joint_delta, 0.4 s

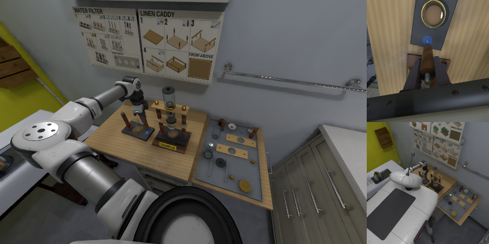R joints -72 102 100 87 77 81 -111, 740 274 159, 0 -1 -100, 99 14 0, 24. Torso joints 681. Base. Head 4 47. Camera 249 6 672, 68 5 -73, 7 -100 0

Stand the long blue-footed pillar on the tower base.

R498484520498523478503496 B500500500 E500500
